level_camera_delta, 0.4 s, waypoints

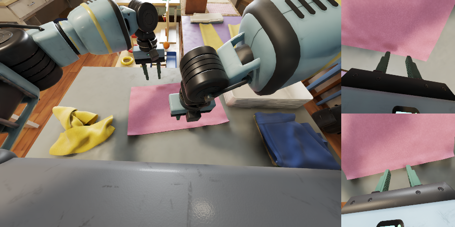R 52 342 194, -2 98 18, 99 -1 13, 42. L -77 350 400, 2 99 -10, -99 1 -12, 42. Base. Camera 428, 0 86 51, 100 0 0

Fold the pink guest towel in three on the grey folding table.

R406510490508501502500 L500503500 B500500500
